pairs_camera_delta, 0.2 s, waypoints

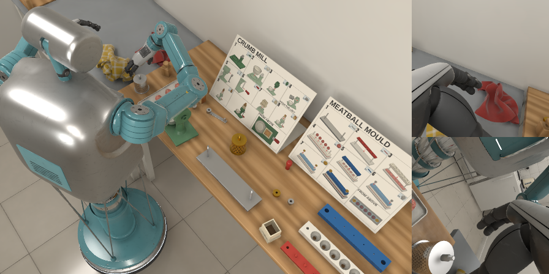R -279 -294 1575, -28 24 93, -77 52 -37, 82, tips 15 -2 124, 24 95 125, 7 95 125. L -474 -421 1570, 78 41 48, -11 83 -54, 96, tips 15 12 123, 24 -105 124, 6 -106 125. Base. Camera 2150, 1 -56 -83

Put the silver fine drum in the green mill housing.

R: position x=+0 y=+11 z=+17 rotation rx=+0.0 ry=+0.6 rz=+0.5 grip=-1 thumb thumb_x=+0 thumb_y=+0 thumb_z=+0 index index_x=+0 index_y=+0 index_z=+0 middle middle_x=+0 middle_y=+0 middle_z=+0 | L: position x=+0 y=+0 z=+0 rotation rx=+0.0 ry=+0.0 rz=-0.3 thumb thumb_x=+0 thumb_y=+0 thumb_z=+0 index index_x=-1 index_y=+0 index_z=+0 | base forward=-1 left=+0 turn_left=+0.0
